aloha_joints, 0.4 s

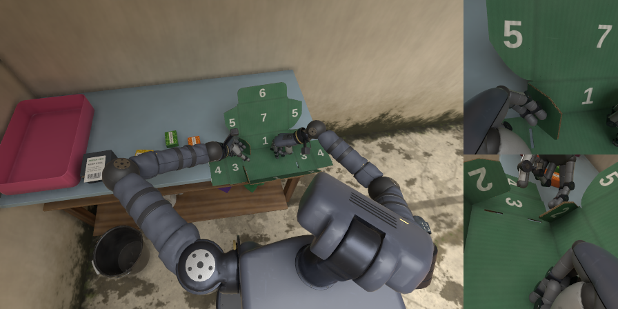R joints 48 27 -52 80 80 -66 -32, 553 -58 15, -13 12 -98, 37 93 6, 0, tips 21 44 80, 18 46 124, 6 43 74, -10 40 66, -22 39 60. L joints 92 46 -119 107 54 -28 116, 543 90 70, -8 -70 -71, -93 -20 31, 62, tips 15 -8 124, 24 -84 125, 6 -85 125, -10 -40 66, -22 -39 60. Torso joints 647. Base. Camera -15 152 972, 52 -1 -85, -5 -100 -2
[1.614, 0.806, -2.070, 1.868, 0.947, -0.486, 2.025, 0.64, 0.015, -0.008, 0.124, 0.024, -0.084, 0.125, 0.006, -0.085, 0.125, -0.010, -0.040, 0.066, -0.022, -0.039, 0.060, 0.843, 0.472, -0.916, 1.389, 1.400, -1.148, -0.556, 0.00, 0.021, 0.044, 0.080, 0.018, 0.046, 0.124, 0.006, 0.043, 0.074, -0.010, 0.040, 0.066, -0.022, 0.039, 0.060, 0.647, 0.000, 0.000, 0.000]

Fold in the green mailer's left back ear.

[1.551, 0.687, -2.035, 1.745, 0.947, -0.477, 2.041, 0.64, 0.016, -0.007, 0.124, 0.024, -0.084, 0.126, 0.006, -0.086, 0.126, -0.010, -0.040, 0.066, -0.021, -0.039, 0.059, 0.833, 0.458, -0.924, 1.359, 1.396, -1.138, -0.576, 0.00, 0.021, 0.045, 0.081, 0.014, 0.073, 0.128, 0.006, 0.043, 0.074, -0.010, 0.040, 0.066, -0.022, 0.038, 0.060, 0.646, 0.000, 0.000, 0.000]
